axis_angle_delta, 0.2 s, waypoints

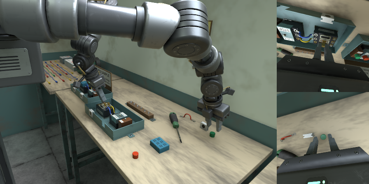R 714 -300 872, 34 5 -94, 14 -99 0, 34. L 366 74 914, 35 3 -94, -11 99 -1, 11. Camera 125 -730 1272, 44 82 -36, 88 -47 2

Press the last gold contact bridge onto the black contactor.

right position: 0.1 0.1 0.0; rotation: 0.03 -0.95 0.32 0.4
left position: -0.6 0.1 -1.4; rotation: 0.09 0.39 0.92 1.0; gripper: 0.0
